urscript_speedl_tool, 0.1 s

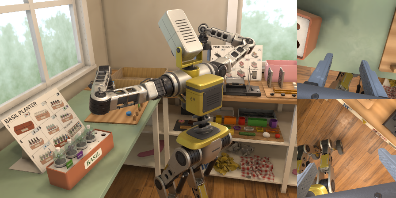R 336 466 1723, 0 100 0, 81 0 58, 110. L -247 592 1302, 0 100 -1, 32 1 95, 49. Base. Camera 1583, -2 39 92, 100 6 0

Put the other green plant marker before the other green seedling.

speedl(in_tool([0.000, 0.000, 0.000, 0.00, 0.00, 0.00]), a=5) # right
rq_move(0) # right
speedl(in_tool([-0.019, 0.236, 0.043, -0.03, -0.02, -0.08]), a=5) # left
rq_move(142) # left
set_base([0.000, 0.000, 0.00])
